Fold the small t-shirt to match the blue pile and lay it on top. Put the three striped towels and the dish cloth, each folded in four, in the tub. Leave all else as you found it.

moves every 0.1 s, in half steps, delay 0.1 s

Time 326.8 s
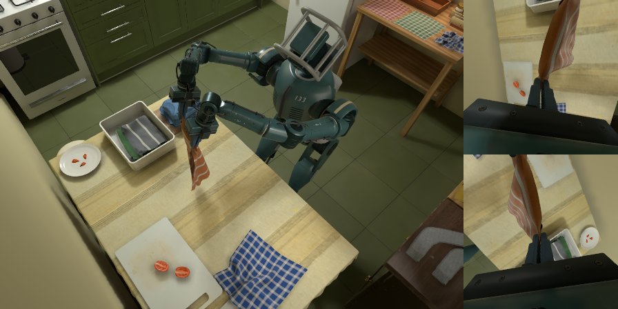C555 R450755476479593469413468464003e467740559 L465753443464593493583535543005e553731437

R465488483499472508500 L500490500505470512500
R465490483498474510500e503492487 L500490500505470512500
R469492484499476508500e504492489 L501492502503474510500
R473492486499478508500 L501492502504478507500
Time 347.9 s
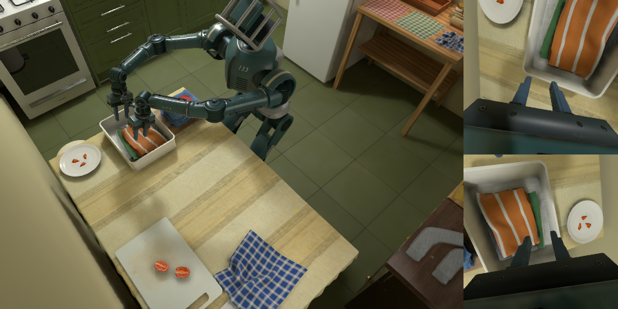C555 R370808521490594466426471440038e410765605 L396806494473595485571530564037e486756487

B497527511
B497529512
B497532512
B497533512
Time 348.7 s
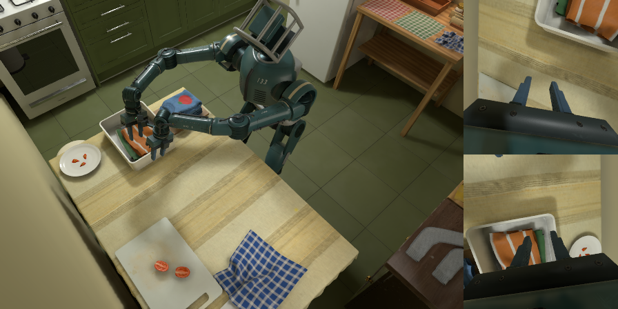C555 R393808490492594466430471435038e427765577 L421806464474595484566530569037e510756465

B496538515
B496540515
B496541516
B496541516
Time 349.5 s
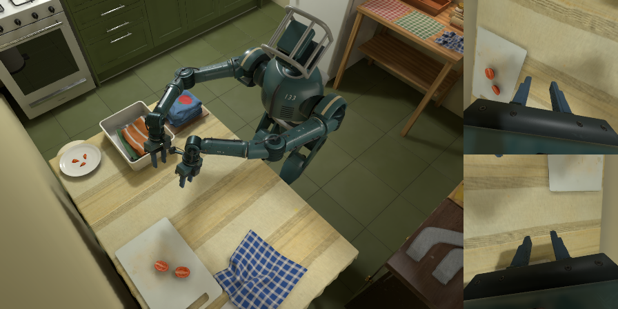C555 R423808455495594465436471429038e450765543 L452806432476595481560530575037e543756438

B496539515
B496538514
B496537514
B496535513
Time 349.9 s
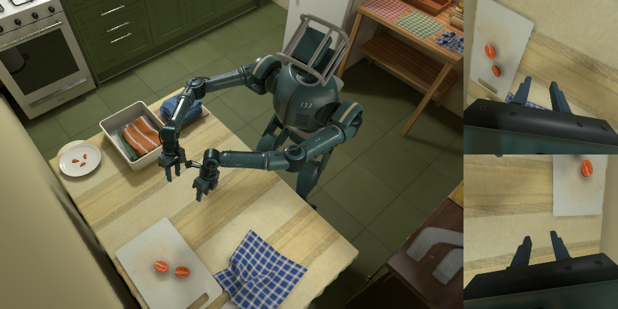C555 R442808436497594465440471426038e463765527 L473806414477595480556530577037e561756427

B496533513
B497532512
B497531512
B497529511
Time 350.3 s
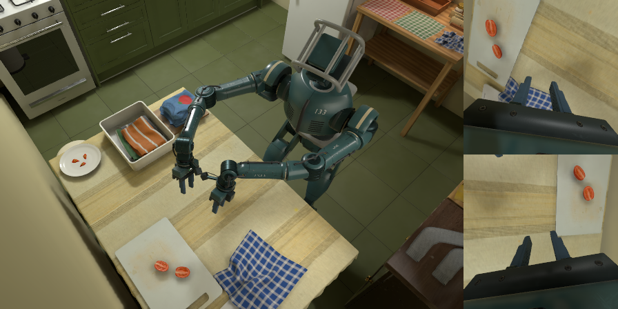C555 R455808423498594465442471424038e475765514 L487806403477595479553530579037e576756417

B497527510
B498524509
B498521508
B498519508
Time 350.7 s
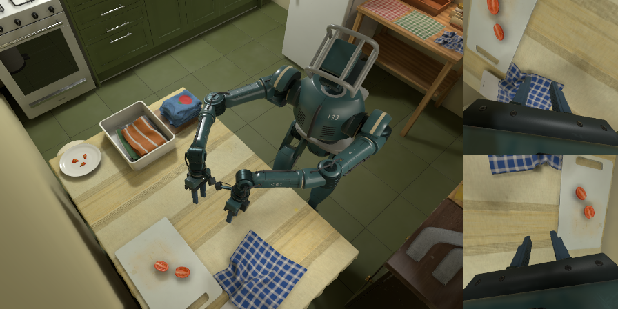C555 R470807411499594465445471422038e485765503 L502806392478595479550530581037e589756410

B498517506
B499514505
B499511504
B499508504
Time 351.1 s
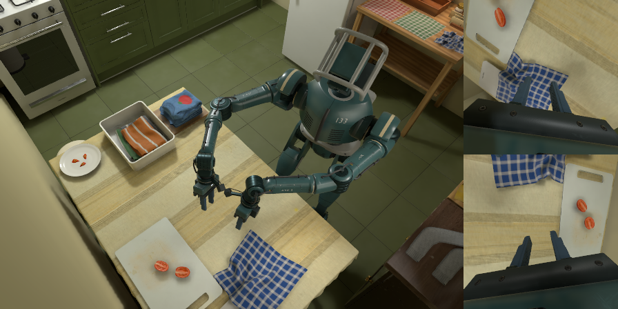C555 R478807404500594465446471421038e491765497 L510806386478595478549530582037e597756406

B499505502
hold
hold
R512504498502502499500 L519504495503500500503
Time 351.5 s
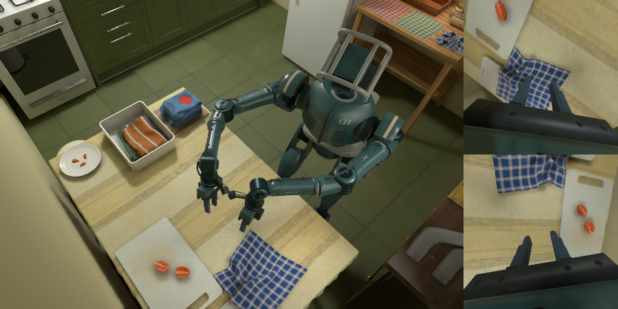C555 R481807402500594465447471421038e493765495 L513806384478595478548530582037e600756404

R526508497502502496500 L544508487504500499500
R542512494503502495500 L566516479507500499500
R549516493503504495500 L576520479508500501500
R550520492505504493500 L579524476510502499500
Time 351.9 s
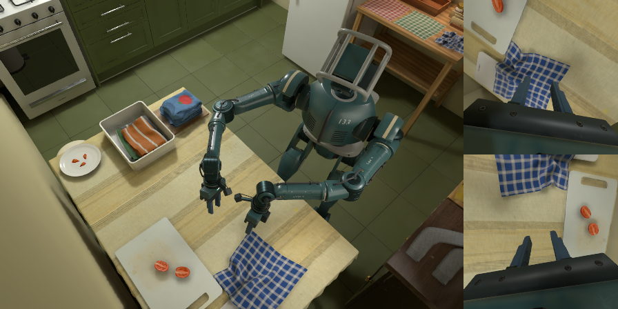C555 R485809402502594466445473421038e494766494 L521808382479596481548528583040e608757397

R550524492505504493500 L580526475510502499500e575510453
R552528491505504493500 L579530473510500499500e576510460
R552530491505504493500 L576532473510500499500
R552532491505504493500 L575536471510502499500
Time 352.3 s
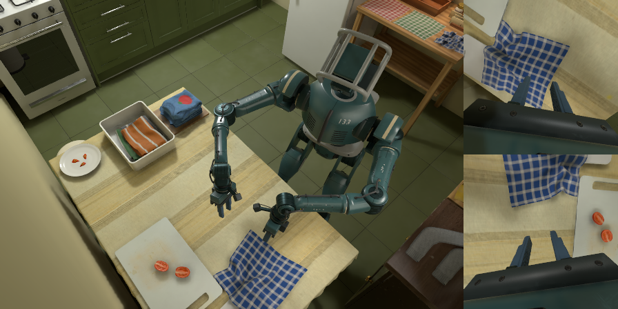C555 R495813400505595469442478422038e495768492 L536812377478597486549523584040e625759386

R554534489505504493500 L572536468509502498500
R554536489505504493500 L571538467509500498500
R551536486505504493500 L567540468510500499500
R549542487505506493500 L567544468510500499500
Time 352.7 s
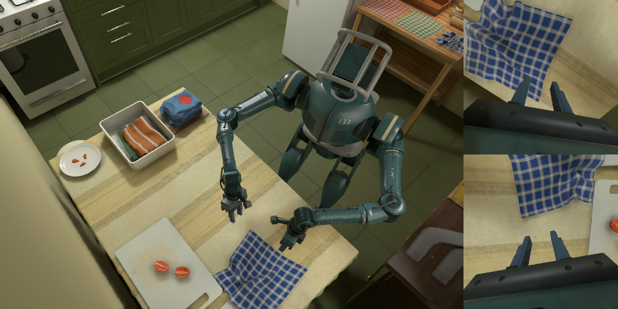C555 R508821397509596473438484423038e498772487 L553820369479597493550517585040e640764381

R551546486504506492500e518518477 L566548466510500499500e550518492
R548550486504504492500 L561552467510502499500
R545552486505504493500 L556552467510502499500
R541548487503504495500 L548550470507500499500
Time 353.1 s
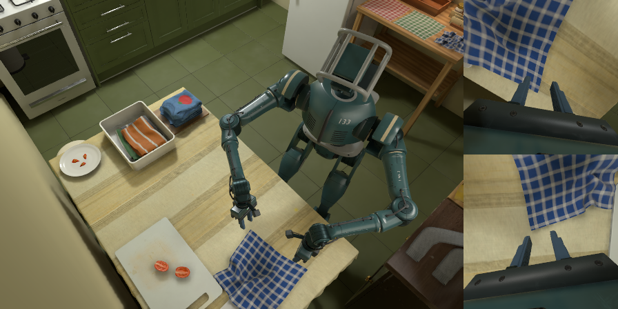C555 R518831394513596475435490425038e501776483 L567830362479598500550511586040e651769380

R535542489502502496500 L539542475506500501500
R525532492502502496500 L529532481504500499500
R519524495 L521524485
L509512492
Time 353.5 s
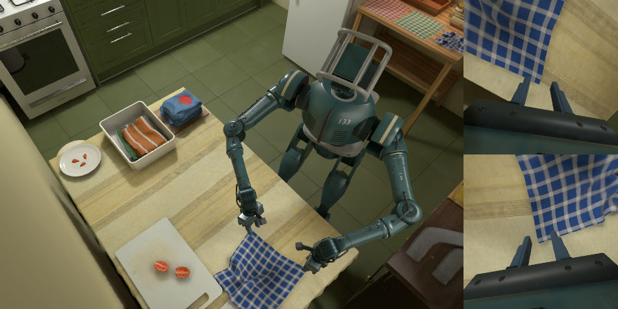C555 R526840392516596477433494426038e506781479 L575840356479598505550506586040e656773380

R502504499 L503504497500500500500
R500500500
hold
R500500500500500500505 L497500500500502500503
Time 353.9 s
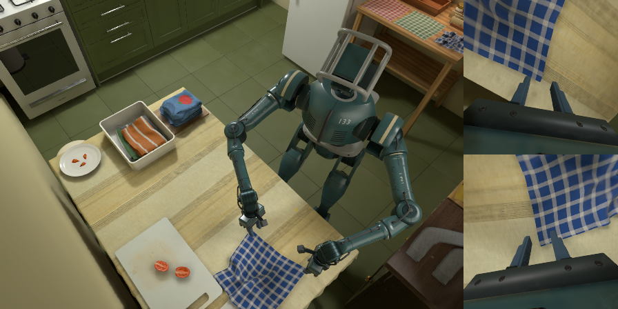C555 R527841392517596477433494426038e506782478 L577841355479598505550506586040e657774380

R496506498500498500500 L492506499500506500500
R490512498500496500500 L483512498500508500500
R487516497500494500500 L479516497500510500500
R487516497500494500500 L478516495500512500500
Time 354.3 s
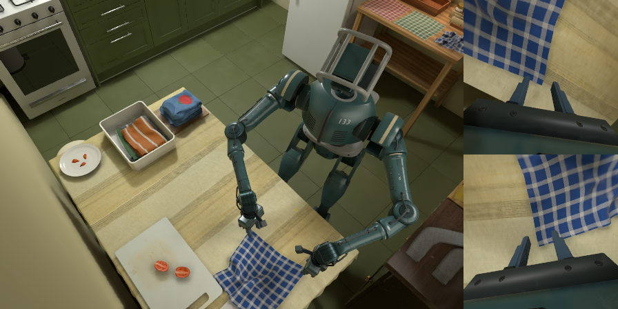C555 R526843391517596478434494425043e507782478 L574843354479598506554506584043e655775380

R490514498500496500500 L482514497500510500500
R493510498500496500500 L486512499500508500500
R496506498 L493506498
hold
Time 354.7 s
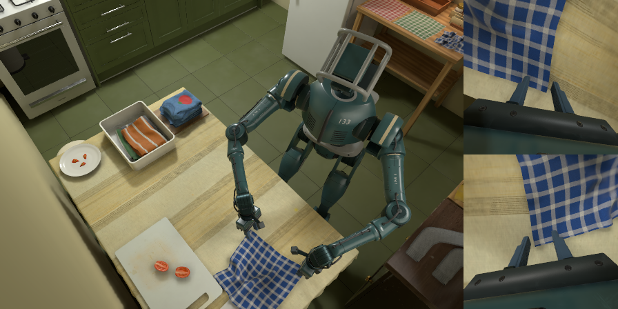C555 R524846391518596478437494423043e508784477 L571846354480598508560506580043e649777381

hold
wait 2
R500506500 L500506500
R500514500 L500514500
R500520500 L500518500
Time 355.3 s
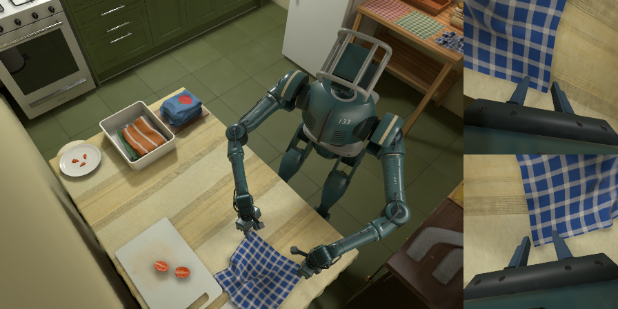C555 R524846391518596478437494423043e508784477 L571846354480598508560506580043e649777381

R500520500 L500518500
R500516500 L500514500
R500512500 L500510500500500500497
L500508500500500500490
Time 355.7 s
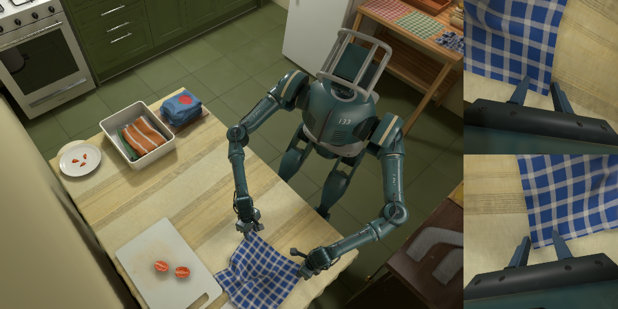C555 R524850391518596478437494423043e509786477 L571850354480598508560506580044e648779382

hold
L503508503502502499509
hold
hold
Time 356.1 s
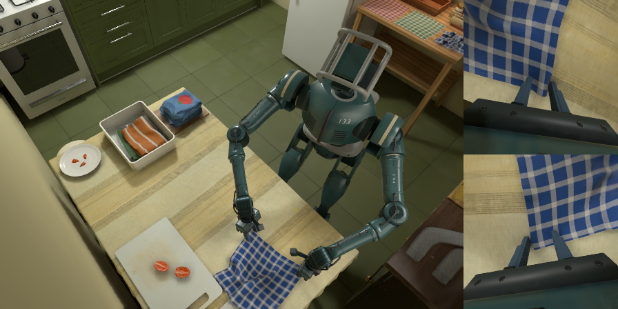C555 R524851391518596478437494423043e509786477 L570850353479598507560507580037e648779382

hold
hold
R497502497500500500494 L500506500502500499494
R496502495 L499506498
R498500494500500500494 L497506497
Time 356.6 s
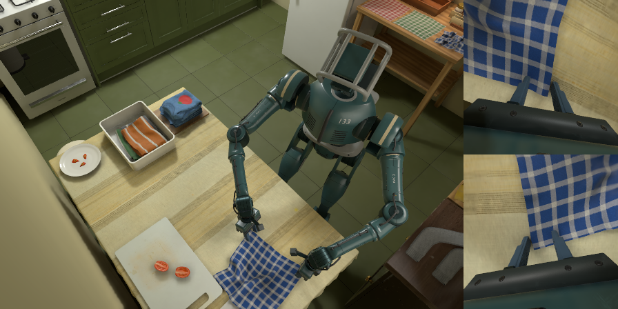C555 R524851391518596478437494423043e509786477 L570850353480598507560507580040e648779382

R498500494500500500494 L497506497502500499494
R495502494 L496506495
R496502495500500500494 L497506497502500499494
R497502497
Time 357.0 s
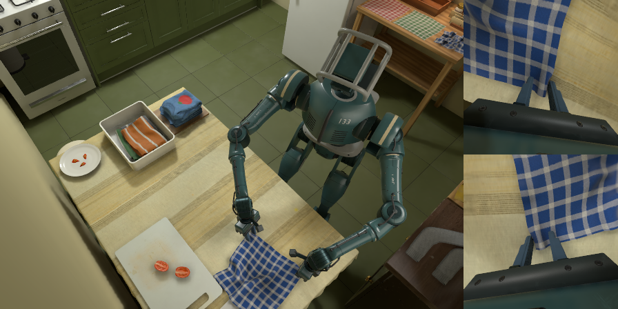C555 R523851390518596478437494423031e510786476 L570850352480598508560506580030e646779382

R500502497502500499494 L500506503502500499494
hold
R500502500500500500494 L501508502502500499494
R500502500
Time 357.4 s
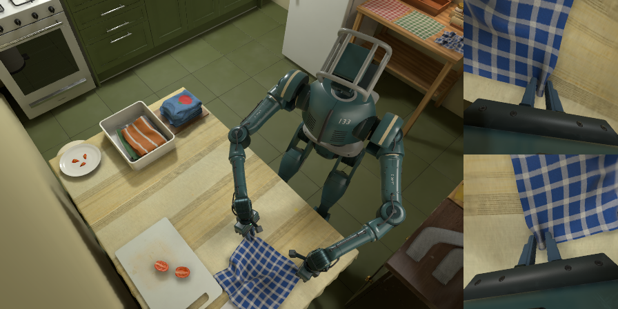C555 R522851389518596479437495423020e511786475 L569850352480598507560506580018e645779382

R500502500500500500495 L503508503502500499496
R500502500
R500502500500500500497 L503508503502500499497
R500498500 L503504503
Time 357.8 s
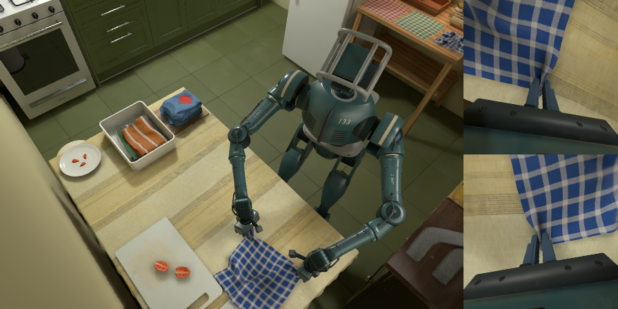C555 R522851389518596478437494423008e510786475 L569849352479598507560507580008e645779382

R500480500 L503486503e502486496
R500458500e487474503 L503462503
R501434504498498501497 L504436505498500501497
R502420509 L508420509498498501500
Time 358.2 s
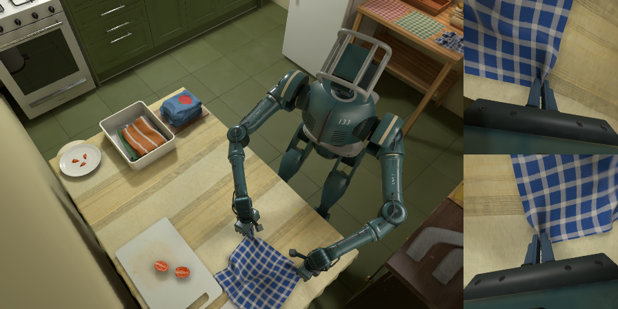C555 R522847389518596478437494423005e509784476 L569846352480598508560506580005e646777381

R505414509498496501500 L509414514497498503500
R507414512497496503504 L511416517497498503504
R510416515497496503500 L514418520497498503500
R508418516497498503500e482458515 L514418520497498503500e532458494
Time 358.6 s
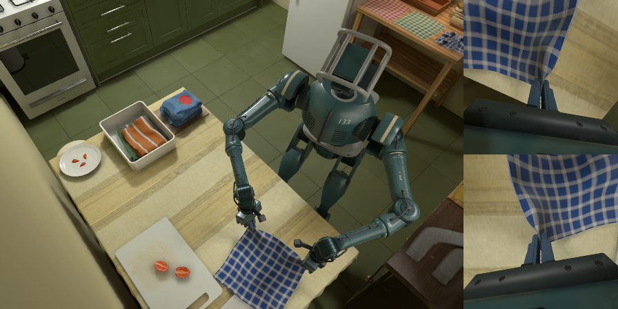C555 R524829391517596477439492421005e504776479 L571828355478597505559509580005e654769380

R510416518495500504500e482456515 L515416518497498503500
R512416521495502504500e483456517 L517416520497498503500
R516420526495502504500 L515420521495498504500
R519420526495500504500 L516422523495498504500
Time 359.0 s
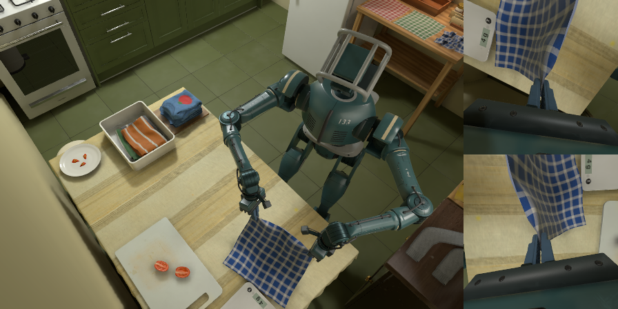C555 R525813395515595474439488422005e500767482 L575813359476597502558512581005e661761379

R520424530495500504500 L520422527495498504500
R523426533 L524424532
R526430541 L526428538
R531432547 L531434544e530470508
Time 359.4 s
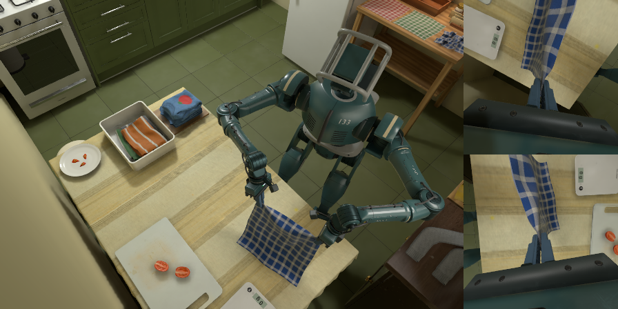C555 R530795402512595471439484423005e498760486 L580794365473596498556517581005e667755380

R535440552502500499500 L535440549503500500500
R536446553 L538444552
R535456549503498497500 L535454549503502497500
R531464544 L531464544
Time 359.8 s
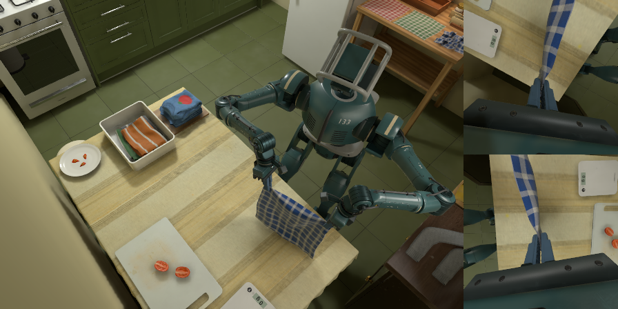C555 R538781412512595471438484423005e496754490 L587781375473596499556516581005e674750382

R524476535e497478513 L524476532
R518482524e498484510 L518484524502500499500
R509492514 L509490514
hold
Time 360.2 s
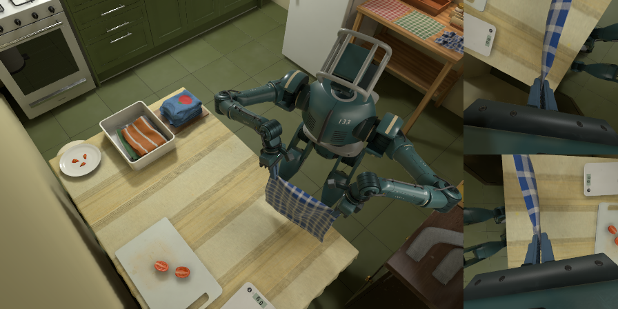C555 R543775420513595472439486422005e495750492 L593775383475597500557515581005e678748383

hold
hold
hold
hold
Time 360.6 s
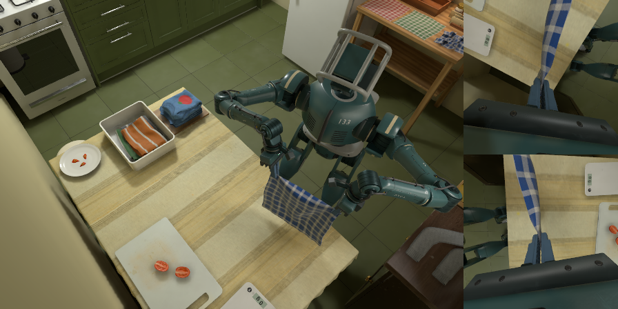C555 R543775420514595472439486422005e495750493 L593774384475597501557514581005e678747383

hold
hold
hold
hold
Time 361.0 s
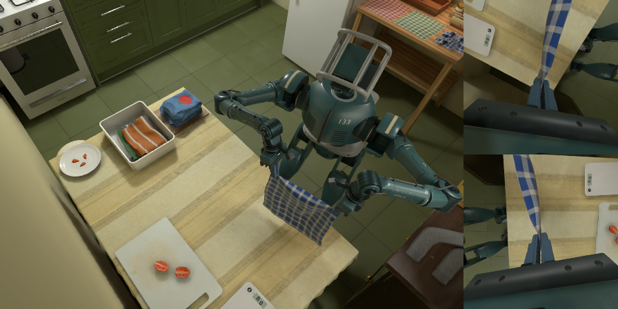C555 R543775420514595472439486422005e495751493 L593774384475597501557514581005e678747383

hold
hold
hold
hold
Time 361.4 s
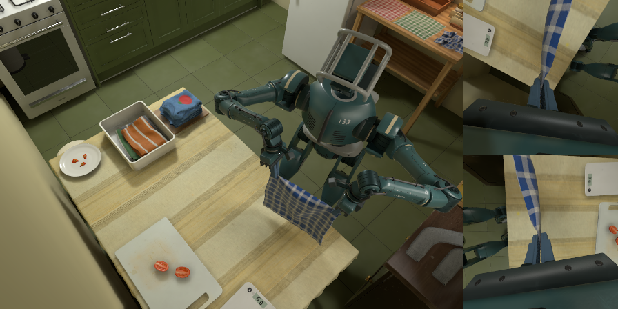C555 R543775420514595472439486422005e495751493 L593774384475597501557514581005e678747383

hold
hold
hold
hold
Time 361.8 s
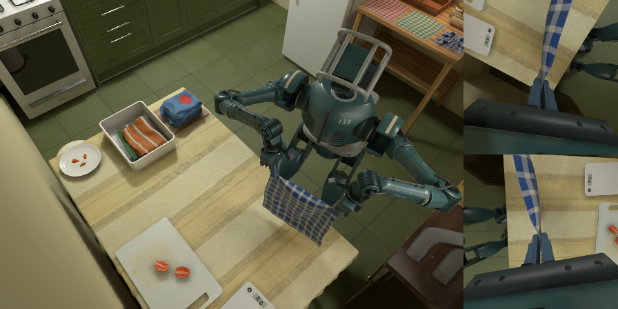C555 R543775420514595472439486422005e495751493 L593774384475597501557514581005e678747383

hold
hold
hold
hold
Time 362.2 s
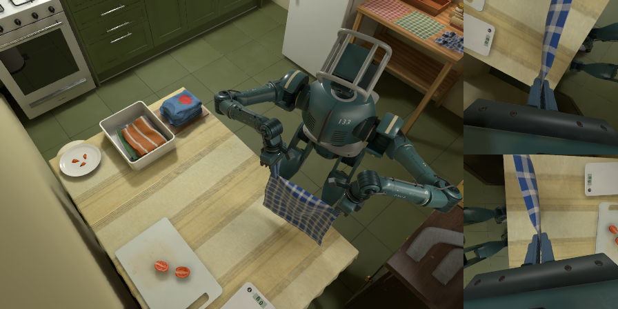C555 R543775420514595472439486422005e495750493 L593774384475597501557514581005e678747383

hold
hold
hold
hold
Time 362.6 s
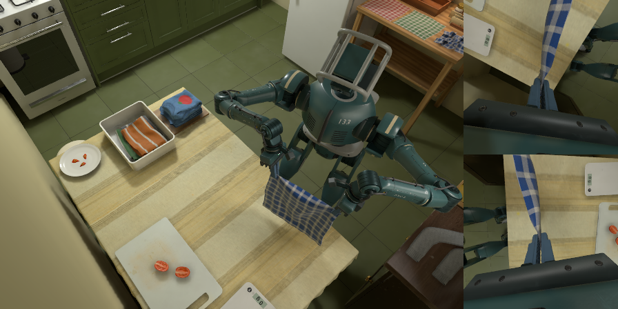C555 R543775420514595472439486422005e495750493 L593774384475597501557514581005e678747383

hold
hold
hold
R506514508 L508516506
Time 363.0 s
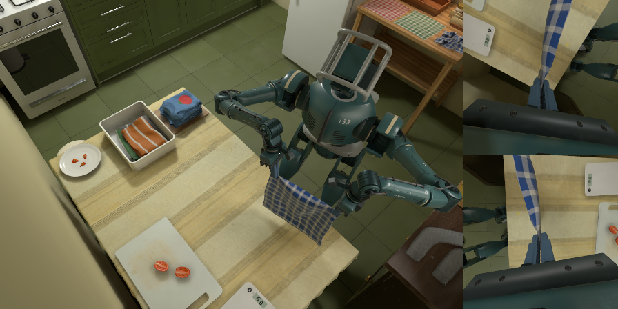C555 R543775420514595472439486422005e495750493 L593774384475597501557514581005e678747383

R510530515502500499500 L513532513
R507548512 L512548511502500499500
R499554498 L502554499
R482548476 L485548476e495510497
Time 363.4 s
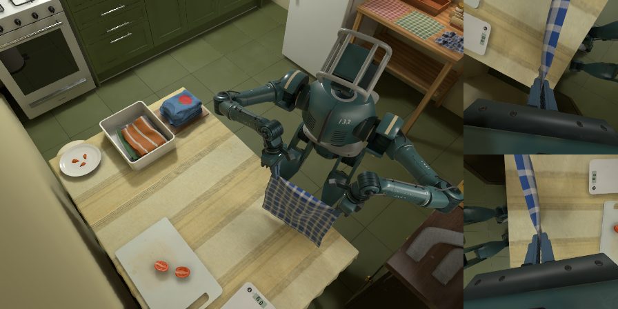C555 R545781422514595473439487422005e494754494 L595780385475597501557514581005e680750384

R469534456498500501500 L469534456498500501500
R461526447497500503500 L461526447497500503500
R461526444 L460528445497498503500
R462530445 L461530447
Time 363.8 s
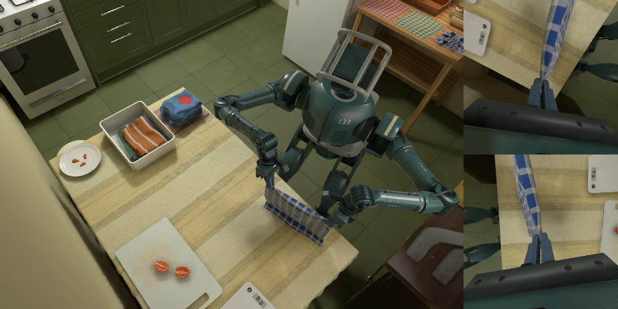C555 R540789416514595472439486422005e495758492 L591788379475597501558514581005e677752382

R464532447e510506481 L462534448
R465536451497500503500e510510481 L463538453498500501500e465512493
R466542453e512518480 L466542456e469510494
R471548456 L470546460
